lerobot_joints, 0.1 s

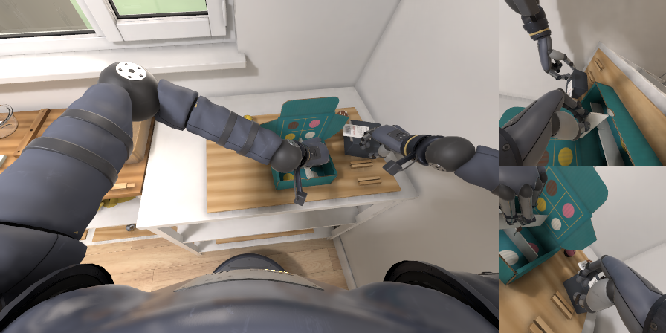R joints -1 87 -24 119 39 -29 34, 478 -384 132, 22 -10 -97, 92 35 18, 19, tips 15 30 124, 24 63 125, 6 64 125, -10 40 66, -22 39 60. L joints 87 -1 -116 99 25 -45 50, 449 -189 116, 46 -2 -89, -17 98 -11, 0, tips 15 -40 124, 24 -51 126, 6 -54 125, -10 -42 56, -22 -42 51. Torso joints 783. Base. Camera 118 -1 638, 51 0 -86, -1 -100 0
{"right_j1.pos": -0.8, "right_j2.pos": 86.8, "right_j3.pos": -23.9, "right_j4.pos": 118.9, "right_j5.pos": 39.2, "right_j6.pos": -29.0, "right_j7.pos": 33.6, "right_grip.pos": 19, "right_thumb_x.pos": 14.6, "right_thumb_y.pos": 30.1, "right_thumb_z.pos": 124.5, "right_index_x.pos": 23.7, "right_index_y.pos": 63.4, "right_index_z.pos": 125.0, "right_middle_x.pos": 6.3, "right_middle_y.pos": 64.1, "right_middle_z.pos": 125.3, "right_ring_x.pos": -10.1, "right_ring_y.pos": 40.3, "right_ring_z.pos": 65.8, "right_little_x.pos": -21.6, "right_little_y.pos": 38.7, "right_little_z.pos": 59.8, "left_j1.pos": 86.9, "left_j2.pos": -1.5, "left_j3.pos": -115.7, "left_j4.pos": 99.1, "left_j5.pos": 25.2, "left_j6.pos": -44.8, "left_j7.pos": 50.4, "left_grip.pos": 0, "left_thumb_x.pos": 15.2, "left_thumb_y.pos": -39.5, "left_thumb_z.pos": 124.5, "left_index_x.pos": 23.9, "left_index_y.pos": -51.3, "left_index_z.pos": 125.5, "left_middle_x.pos": 6.4, "left_middle_y.pos": -53.9, "left_middle_z.pos": 125.5, "left_ring_x.pos": -10.0, "left_ring_y.pos": -42.5, "left_ring_z.pos": 56.1, "left_little_x.pos": -21.9, "left_little_y.pos": -41.7, "left_little_z.pos": 50.8, "t1.pos": 782.8, "forward.pos": 0.0, "left.pos": 0.0, "turn_left.pos": 0.0}

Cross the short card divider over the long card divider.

{"right_j1.pos": -0.5, "right_j2.pos": 86.4, "right_j3.pos": -24.0, "right_j4.pos": 119.1, "right_j5.pos": 39.2, "right_j6.pos": -29.7, "right_j7.pos": 33.2, "right_grip.pos": 19, "right_thumb_x.pos": 14.6, "right_thumb_y.pos": 30.0, "right_thumb_z.pos": 123.7, "right_index_x.pos": 23.7, "right_index_y.pos": 63.5, "right_index_z.pos": 124.9, "right_middle_x.pos": 6.3, "right_middle_y.pos": 64.2, "right_middle_z.pos": 125.4, "right_ring_x.pos": -10.2, "right_ring_y.pos": 40.4, "right_ring_z.pos": 65.8, "right_little_x.pos": -20.9, "right_little_y.pos": 39.6, "right_little_z.pos": 59.3, "left_j1.pos": 86.1, "left_j2.pos": -1.7, "left_j3.pos": -116.7, "left_j4.pos": 98.3, "left_j5.pos": 23.5, "left_j6.pos": -44.2, "left_j7.pos": 51.5, "left_grip.pos": 0, "left_thumb_x.pos": 18.7, "left_thumb_y.pos": -56.5, "left_thumb_z.pos": 118.2, "left_index_x.pos": 21.2, "left_index_y.pos": -41.5, "left_index_z.pos": 121.5, "left_middle_x.pos": 5.7, "left_middle_y.pos": -47.0, "left_middle_z.pos": 122.2, "left_ring_x.pos": -10.1, "left_ring_y.pos": -42.7, "left_ring_z.pos": 56.0, "left_little_x.pos": -21.2, "left_little_y.pos": -40.9, "left_little_z.pos": 51.2, "t1.pos": 782.6, "forward.pos": 0.0, "left.pos": 0.0, "turn_left.pos": 0.0}
